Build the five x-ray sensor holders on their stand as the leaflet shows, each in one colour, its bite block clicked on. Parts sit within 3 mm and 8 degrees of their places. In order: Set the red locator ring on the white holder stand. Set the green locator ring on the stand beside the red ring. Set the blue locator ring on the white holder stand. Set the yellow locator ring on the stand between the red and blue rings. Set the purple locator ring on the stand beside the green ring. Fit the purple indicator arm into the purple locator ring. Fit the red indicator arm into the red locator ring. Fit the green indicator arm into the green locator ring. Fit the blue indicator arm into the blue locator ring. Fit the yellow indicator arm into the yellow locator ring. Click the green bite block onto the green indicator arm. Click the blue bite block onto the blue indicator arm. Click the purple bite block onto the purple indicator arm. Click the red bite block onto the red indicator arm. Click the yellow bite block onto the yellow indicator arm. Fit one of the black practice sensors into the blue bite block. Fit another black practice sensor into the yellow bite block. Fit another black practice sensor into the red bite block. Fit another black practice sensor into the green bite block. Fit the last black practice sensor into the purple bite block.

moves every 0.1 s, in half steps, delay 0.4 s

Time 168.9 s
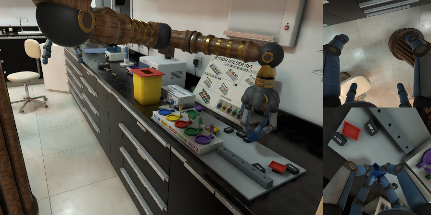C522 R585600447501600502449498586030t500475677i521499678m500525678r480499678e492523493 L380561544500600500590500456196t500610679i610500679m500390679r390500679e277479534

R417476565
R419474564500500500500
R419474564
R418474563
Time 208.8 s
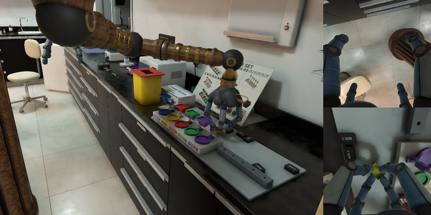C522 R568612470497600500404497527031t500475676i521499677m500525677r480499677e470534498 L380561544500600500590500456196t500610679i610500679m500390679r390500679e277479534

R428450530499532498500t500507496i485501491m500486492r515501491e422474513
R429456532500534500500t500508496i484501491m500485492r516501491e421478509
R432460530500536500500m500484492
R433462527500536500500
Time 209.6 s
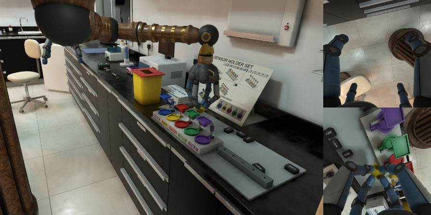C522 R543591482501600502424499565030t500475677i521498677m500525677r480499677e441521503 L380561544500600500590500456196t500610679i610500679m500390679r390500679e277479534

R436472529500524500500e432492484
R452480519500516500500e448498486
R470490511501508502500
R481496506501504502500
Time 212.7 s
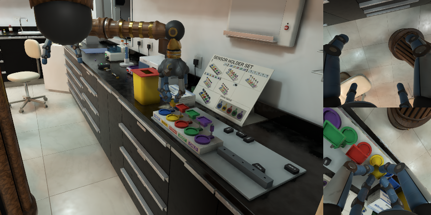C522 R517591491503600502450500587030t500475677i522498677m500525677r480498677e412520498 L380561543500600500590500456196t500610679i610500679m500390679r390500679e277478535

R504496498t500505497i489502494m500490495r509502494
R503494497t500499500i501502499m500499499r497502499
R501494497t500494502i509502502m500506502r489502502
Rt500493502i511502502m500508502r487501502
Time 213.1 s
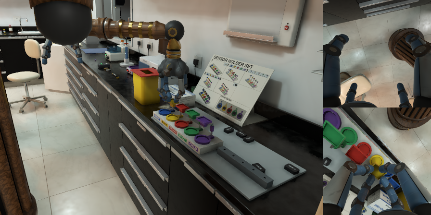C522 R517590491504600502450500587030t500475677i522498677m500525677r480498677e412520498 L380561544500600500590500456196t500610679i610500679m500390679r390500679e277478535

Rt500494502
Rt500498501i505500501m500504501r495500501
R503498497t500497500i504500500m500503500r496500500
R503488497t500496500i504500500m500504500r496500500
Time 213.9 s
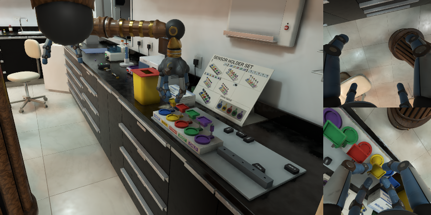C522 R518588491503600502450500587048t500466679i534500679m500533679r466500678e412518498 L380561544500600500590500456196t500610679i610500679m500390679r390500679e277478535

R580504469498482501500
R587512465498478501500
R589518465500474500500
R589520465500472500500
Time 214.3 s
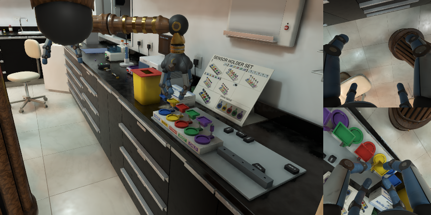C522 R524584489503600502447500585052t500464679i536500679m500536679r464500678e421517501 L380561544500600500590500456196t500610679i610500679m500390679r390500679e277479534

R589522465500470500500
R589524465500468500500e596528494
R589526465500468500500
R590528466502468499500
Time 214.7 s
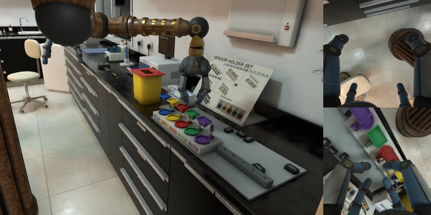C522 R543588482501600501432500573052t500464679i536500679m500536679r464500679e444519503 L380561544500600500590500456196t500610679i610500679m500390679r390500679e277479534

R590530466501470497500
R587532465499472498500
R586534466499472498500
R582536468501476497500
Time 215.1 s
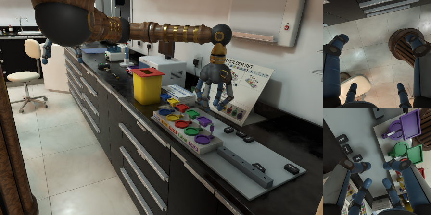C522 R563593475500600501416499554052t500464679i536500679m500536679r464500679e466523501 L380561544500600500590500456196t500610679i610500679m500390679r390500679e277479534

R575536471501480497500
R560532478501484497500e553528472
R545526482501490497500
R528518490501494497500
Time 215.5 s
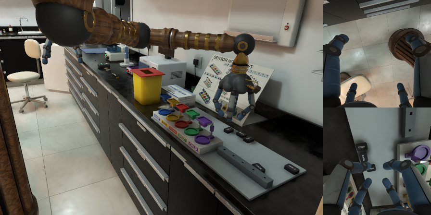C522 R582601467499600500406499534052t500464679i536500679m500536679r464500679e485528495 L380561544500600500590500456196t500610679i610500679m500390679r390500679e277479534

R515510495
R505504498
hold
R499500498
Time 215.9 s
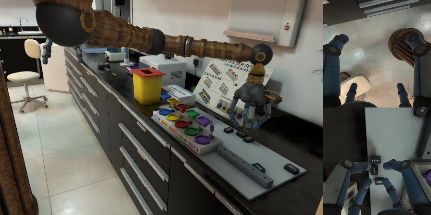C522 R595608463499600500403499524052t500464679i536500679m500536679r464500679e495532490 L380561544500600500590500456196t500610679i610500679m500390679r390500679e277479534

hold
hold
hold
R497498499
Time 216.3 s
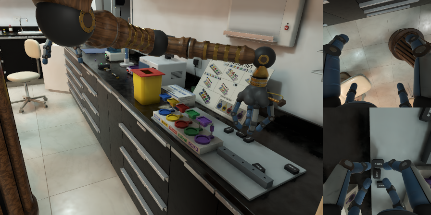C522 R596609463500600500403500524052t500464679i536500679m500536679r464500679e496532489 L380561544500600500590500456196t500610679i610500679m500390679r390500679e277479534

hold
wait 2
R501506493
R505514487
R508526483500502500500
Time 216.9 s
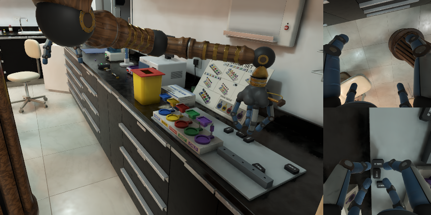C522 R596609463500600500403500524052t500464679i536500679m500536679r464500679e495532489 L380561544500600500590500456196t500610679i610500679m500390679r390500679e277479534

R506534484500504500500
R503534488
R502526495
R499516498
R497508499t500503500i497500500m500497500r502500500
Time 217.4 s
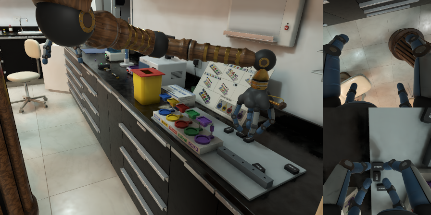C522 R597614460500600500403500525052t500464679i536500679m500536679r464500679e497535488 L380561544500600500590500456196t500610679i610500679m500390679r390500679e277479534

R497504499t500505500i495500500m500495500r504500500
R499502498i495500500
Rt500505500i495500500m500495500r504500500
R499500498t500505500i495500500m500495500r504500500
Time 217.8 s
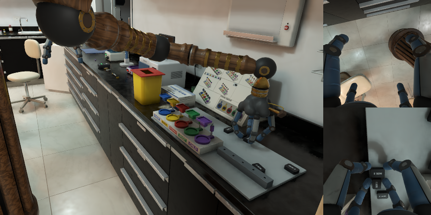C522 R597619460500600500403500525052t500464679i535500679m500536679r464500678e498537487 L380561544500600500590500456196t500610679i610500679m500390679r390500679e277479534

R499500498t500505500i499500500m500499500r504500500
Rt500499500r505500500
Rt500501500i497500499m500497499r501500500
Rt500505497i491500496m500491496r506500497
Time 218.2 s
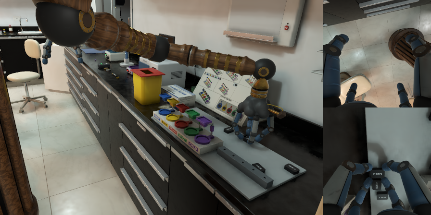C522 R597619460500600500403500525042t500470679i531500679m500531679r468500679e498537487 L380561544500600500590500456196t500610679i610500679m500390679r390500679e277479534

Rt500509496i486500494m500487494r509500495
Rr510500495
R499496498i488501495m501488495
R499486498500502500500
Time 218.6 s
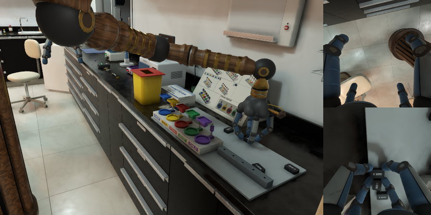C522 R597619460500600500403500525039t500471679i530500679m500530679r470500679e498537487 L380561544500600500590500456196t500610679i610500679m500390679r390500679e277479534

R496472502500504500500
R480458509500510500500
R462450519500518500500
R444450532500526500500
R429456538501532502500t500509496i486501494m501486495r512500495
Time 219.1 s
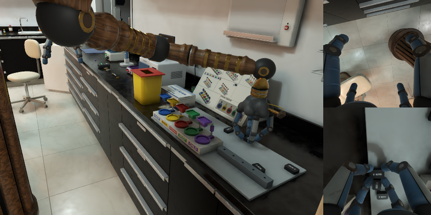C522 R597616460500600500404500527038t500472679i529499679m500530679r471500678e497535488 L380561544500600500590500456196t500610679i610500679m500390679r390500679e277479534

R428462541501536502500t500510496i485501494m501485494r513500494e432478530
R431468537499538503500t500511495i484501493m501484493r514500493e434484525
R435472536499536503500e437484521
R440474533501536502500r514499494
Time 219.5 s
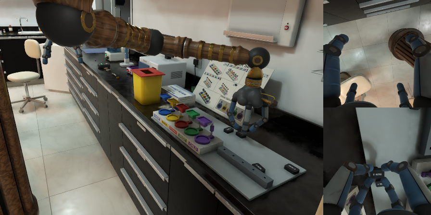C522 R585606467500600501410500544038t500472679i529499679m499530679r471500678e485529495 L380561544500600500590500456196t500610679i610500679m500390679r390500679e277479534

R442478532502536504500
R442478532502536504500
R444478532501536502500
R446478531501536502500
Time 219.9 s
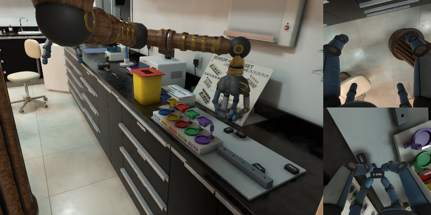C522 R571600475500600501427500568037t500473678i529499679m500529679r471500678e470525500 L380561544500600500590500456196t500610679i610500679m500390679r390500679e277479534

R446478531501536502500
R445478529501536502500
R445480529501536502500e440488503
R444478532501536502500e441492500
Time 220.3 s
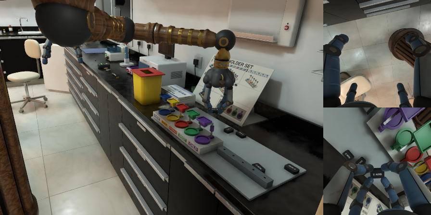C522 R560596482500600502446498584037t500473678i529499679m499529679r471500678e457520503 L380561544500600500590500456196t500610679i610500679m500390679r390500679e277479534

R442478532501536502500i484502493m502484493
R440478533501536502500
R437478535501536502500
R433476536502536499500
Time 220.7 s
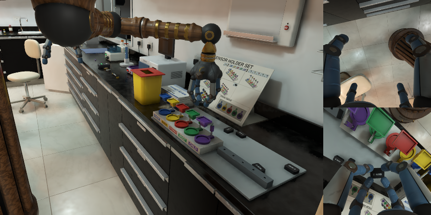C522 R547591489501600503472498596037t500473678i529499679m499529679r471500678e442516503 L380561544500600500590500456196t500610679i610500679m500390679r390500679e277479534

R428476541502536499500
R425478542501532502500
R435482536501526502500
R449486527501518502500
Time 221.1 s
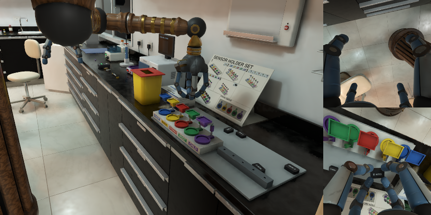C522 R531585499502600503503497600037t500473678i529499679m500529679r471500678e426512502 L380561544500600500590500456196t500610679i610500679m500390679r390500679e277479534

R466492517501510502500
R481496511501506502500
Rt500508497i486503494m502486494r511498495
R499500498t500507497i488503495m502488495r509498496
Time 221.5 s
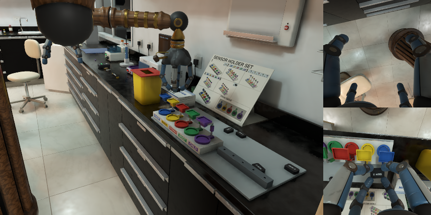C522 R518581507503600503523496597037t500473678i529499679m500529679r471500678e411508498 L380561544500600500590500456196t500610679i610500679m500390679r390500679e277479534

hold
hold
hold
hold
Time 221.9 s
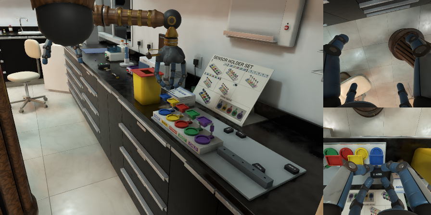C522 R514581509502600504526496596038t500472679i529500679m500530679r471500678e409508497 L380561544500600500590500456196t500610679i610500679m500390679r390500679e277478535

hold
R503498497
Re503510501
hold
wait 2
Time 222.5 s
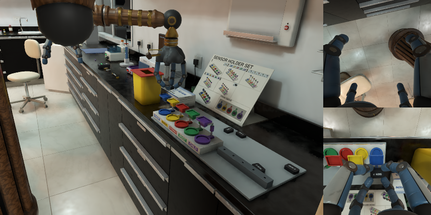C522 R514581509502600504526496596038t500472679i529500679m500530679r471500678e409508497 L380561544500600500590500456196t500610679i610500679m500390679r390500679e277479534

R494504492
R487512486500502500500
R479520483
R477524482501504497500
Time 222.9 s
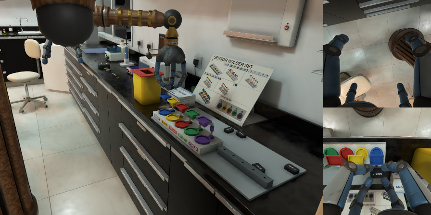C522 R514581509502600504526496596038t500472679i529500679m500530679r471500678e409509497 L380561544500600500590500456196t500610679i610500679m500390679r390500679e277479534

R484526488
R494524492
R500518496
R501510497
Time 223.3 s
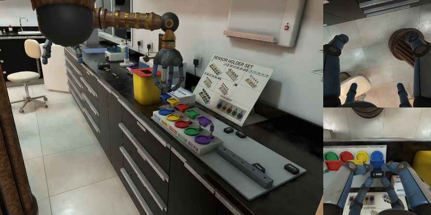C522 R510585506503600504528496596038t500472679i529500679m500530679r471500678e404511496 L380561544500600500590500456196t500610679i610500679m500390679r390500679e277479534

R499504498498500501500
R498504501497500499500t500505498i491502496m502491496r507499497
R500502500t500502499i497501499m501497499r502500499
R501500497t500499500i501500500m500501500r499500500
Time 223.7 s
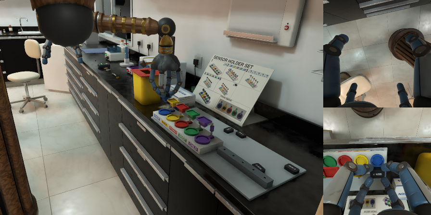C522 R509589506503600504529496596038t500472679i529500679m500530679r471500678e403513495 L380561544500600500590500456196t500610679i610500679m500390679r390500679e277479534

R501498497t500499500i501500500m500501500r499500500
Rt500498500i502500500m500502500r498500500
R501498497t500498500i502500500m500502500r498500500
Rt500494500i506500500m500506500r494500500
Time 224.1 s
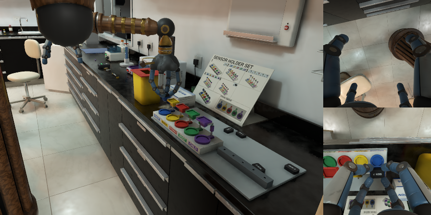C522 R508589506504600502528497596040t500471679i530500680m500530679r470500679e403514495 L380561544500600500590500456196t500610679i610500679m500390679r390500679e277479534

Ri506500499m500504499r495500500
Ri504500499r497500500
R503496497t500500499i500501500m501500500r500500501
R503486497m500499500r501500500
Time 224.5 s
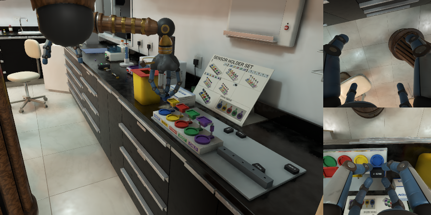C522 R508589506504600502529497596048t500467679i534499680m500534679r466500679e403514495 L380561544500600500590500456196t500610679i610500679m500390679r390500679e277479534

R503474497t500501500
R510464493i499500500m500499500
R521460488
R544472480
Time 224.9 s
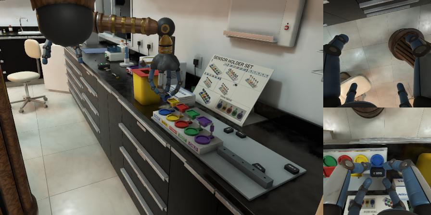C522 R509587506504600502529497596050t500465678i535500679m500535679r465500679e403513495 L380561544500600500590500456196t500610679i610500679m500390679r390500679e277479534

R566490471498500501500
R582510463e584510526
R590520462501498502500e592520525
R592526461
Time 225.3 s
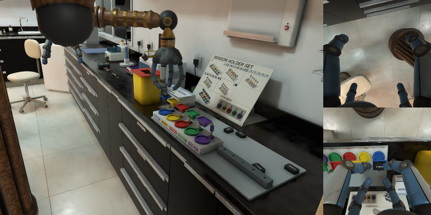C522 R514580504504600503528496596050t500466679i535500679m500535679r465500679e407508497 L380561544500600500590500456196t500610679i610500679m500390679r390500679e277479534

R590530460500500500500
R590534460498500501500
R588536461
R588536461500498500500
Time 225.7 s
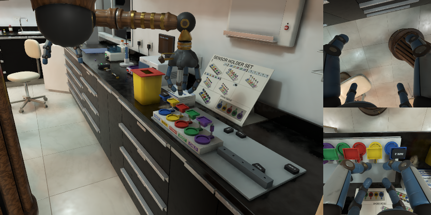C522 R535585495502600502528498596050t500466679i535500679m500535679r465500679e428511502 L380561544500600500590500456196t500610679i610500679m500390679r390500679e277479534

R590536462
R590536462e590530491
R588536461e592532485
R588536461500498500500e592526481
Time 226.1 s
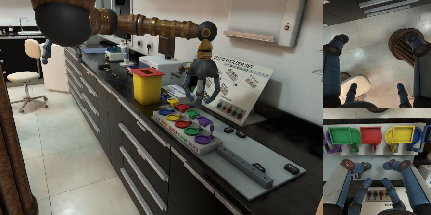C522 R552592488501600500527499596050t500466679i535500679m500535679r465500679e450515504 L380561544500600500590500456196t500610679i610500679m500390679r390500679e277479534

R588536461e592524476
R587534464e586524472
R581530466e583524470
R568522470
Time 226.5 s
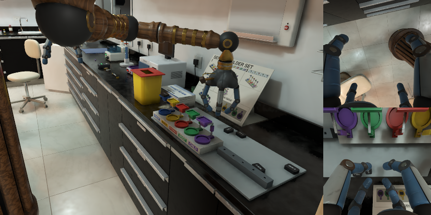C522 R575602479499600500526500597050t500466679i535500679m500535679r465500679e471521500 L380561544500600500590500456196t500610679i610500679m500390679r390500679e277479534

R553514476499498498500
R535506485
R519502489501500497500
R509498496
